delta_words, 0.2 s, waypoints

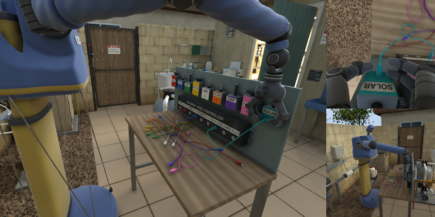R 444 281 661, 3 100 2, -45 -1 89, 31, tips 0 -28 160, 15 25 160, -15 26 160. Base. Camera 550, 1 33 94, 100 -2 0

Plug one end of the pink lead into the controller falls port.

R left 11 up 17 ccw 1 close 1t500501499i500501500m500500500 B500500499
